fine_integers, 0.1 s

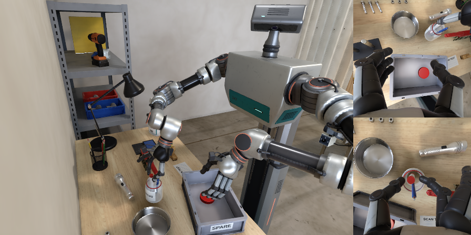R 590 -14 137, 40 5 -91, 13 -99 0, 30, tips 0 -25 145, 23 100 131, 0 23 147, -23 101 131. L 453 196 223, 47 -33 -82, -31 -93 19, 83, tips 0 51 145, 23 -49 147, 0 -50 147, -23 -49 147. Base. Camera 811 666 757, -39 -81 -43, -90 43 3
59020,-1364,13701,-30415,-2024,-6447,3010,0,-2478,14492,2303,9958,13123,0,2302,14705,-2303,10081,13055,45300,19581,22296,27354,-3676,7783,8348,0,5097,14521,2303,-4938,14698,0,-5021,14704,-2303,-4945,14679,0,0,0

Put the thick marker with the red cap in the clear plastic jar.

58923,-1337,15501,-30416,-2022,-6446,3026,0,-2498,14487,2303,10177,12918,0,2316,14700,-2303,10217,12968,45299,19582,22298,27359,-3680,7786,8365,0,5203,14517,2303,-4960,14698,0,-5047,14702,-2303,-4941,14659,-1,0,2
